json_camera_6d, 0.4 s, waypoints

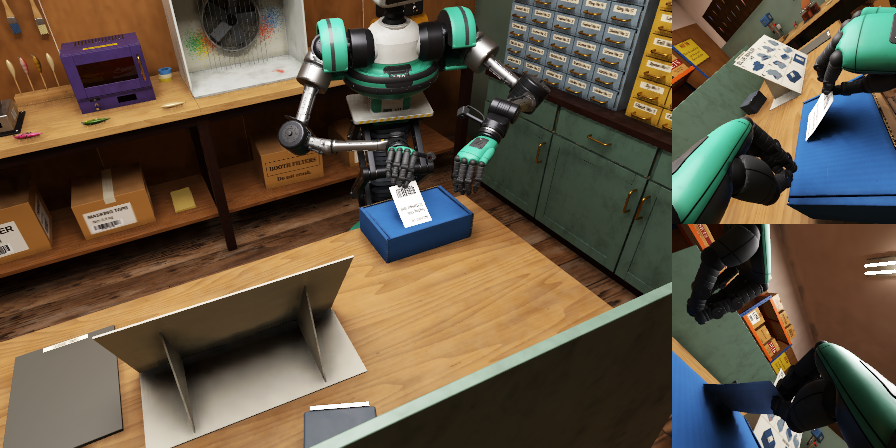R 175 -103 1224, -18 88 -45, 16 -42 -89, 0, tips 16 37 123, 20 48 125, 4 49 125, -12 47 122, -28 49 110. L 316 -92 1212, -13 91 40, 68 -21 70, 0, tips 13 -43 122, 22 -50 125, 3 -50 126, -13 -51 122, -28 -53 109. Base. Camera 1584, -6 -81 -58
{"right": {"position": [0.175, -0.103, 1.224], "rotation": [0.970, 0.236, 0.061, 0.159, -0.421, -0.893], "gripper": 0.000, "thumb": [0.016, 0.037, 0.123], "index": [0.020, 0.048, 0.125], "middle": [0.004, 0.049, 0.125], "ring": [-0.012, 0.047, 0.122], "little": [-0.028, 0.049, 0.110]}, "left": {"position": [0.316, -0.092, 1.212], "rotation": [-0.719, -0.362, 0.593, 0.683, -0.210, 0.700], "gripper": 0.000, "thumb": [0.013, -0.043, 0.122], "index": [0.022, -0.050, 0.125], "middle": [0.003, -0.050, 0.126], "ring": [-0.013, -0.051, 0.122], "little": [-0.028, -0.053, 0.109]}, "base": [0.000, 0.000, 0.000]}

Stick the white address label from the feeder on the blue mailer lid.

{"right": {"position": [0.171, -0.092, 1.249], "rotation": [0.970, 0.237, 0.061, 0.159, -0.421, -0.893], "gripper": 0.000, "thumb": [0.017, 0.046, 0.120], "index": [0.020, 0.041, 0.122], "middle": [0.004, 0.047, 0.124], "ring": [-0.012, 0.047, 0.121], "little": [-0.028, 0.050, 0.110]}, "left": {"position": [0.316, -0.092, 1.212], "rotation": [-0.719, -0.362, 0.593, 0.683, -0.210, 0.700], "gripper": 0.000, "thumb": [0.012, -0.044, 0.122], "index": [0.021, -0.049, 0.125], "middle": [0.003, -0.049, 0.125], "ring": [-0.013, -0.051, 0.122], "little": [-0.028, -0.053, 0.109]}, "base": [0.000, 0.000, 0.000]}
